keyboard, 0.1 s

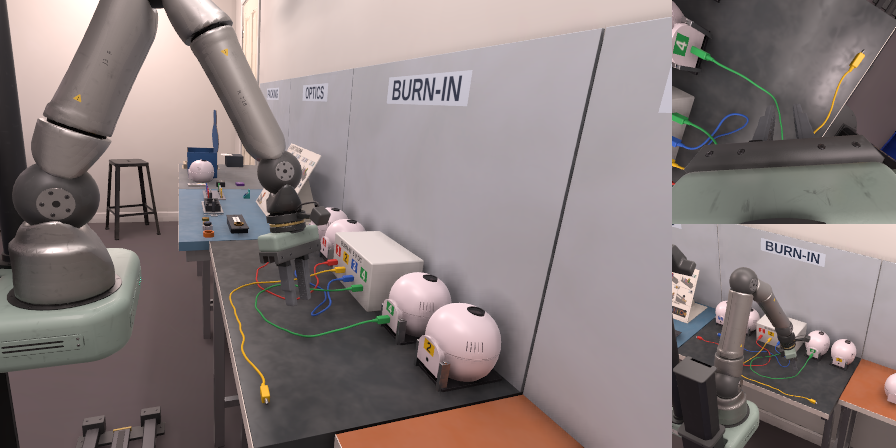R -44 330 689, 20 97 -15, -61 0 -79, 26. Base. Camera 425, 2 27 96, 100 -7 0

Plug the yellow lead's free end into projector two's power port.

> a5 s20 e4
